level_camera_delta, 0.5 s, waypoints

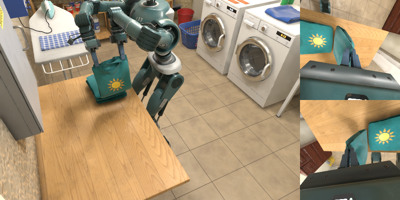R -266 633 953, 20 92 -32, -38 38 84, 4. L -144 632 1016, 12 93 -35, 39 -37 -84, 7. Base. Camera 928, 0 68 74, 100 0 0

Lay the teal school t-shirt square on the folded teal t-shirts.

R501500500500500500497 L501500500500500500499 B500483500
